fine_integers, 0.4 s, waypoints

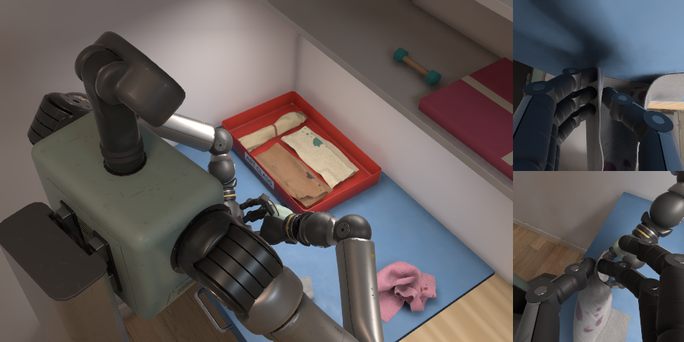R 335 14 245, -15 85 -50, 96 25 14, 0, tips 0 -11 145, 23 30 147, 0 5 143, -23 30 147. L 349 75 37, -45 -61 -65, 81 -59 -1, 2, tips 0 10 144, 23 -8 146, 0 -9 146, -23 -9 146. Base. Camera -284 -606 1349, 50 47 -73, 69 -73 1
33547,1385,24457,-12969,-18311,-9104,0,0,-1126,14549,2303,2955,14694,0,531,14322,-2303,2972,14699,34932,7494,3738,22773,11628,-10572,177,0,1024,14370,2303,-816,14553,0,-922,14588,-2303,-880,14552,0,0,0

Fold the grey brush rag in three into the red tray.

33578,1444,24439,-12970,-18249,-9101,0,0,-741,14373,2303,2960,14687,0,-139,14028,-2303,3049,14755,34972,7555,3745,22706,11708,-10547,239,0,1198,14423,2303,-831,14545,0,-901,14592,-2303,-967,14642,-3,-4,1
